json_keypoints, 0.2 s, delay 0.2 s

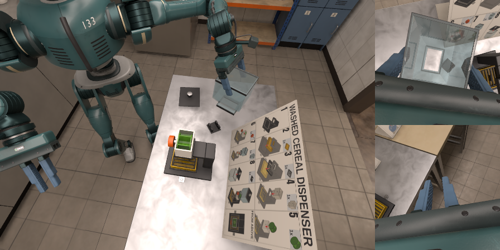R 530 -138 258, 74 7 -67, 9 -100 0, 20. L 380 480 232, 42 27 -87, 55 -84 0, 100. Base. Camera 746 146 708, -48 19 -86, 36 93 0
{"right": {"points": [441.1, -146.4, 338.1, 528.2, -118.6, 257.9, 531.8, -158.3, 257.9]}, "left": {"points": [329.7, 448.0, 336.1, 412.2, 430.1, 231.9, 346.9, 530.4, 231.7]}, "base": [0.0, 0.0, 0.000]}

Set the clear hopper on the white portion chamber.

{"right": {"points": [441.2, -146.5, 338.0, 528.2, -118.7, 257.8, 531.8, -158.4, 257.8]}, "left": {"points": [362.1, 383.3, 393.9, 430.7, 339.8, 289.8, 410.3, 447.8, 289.2]}, "base": [0.1, -0.1, 0.000]}
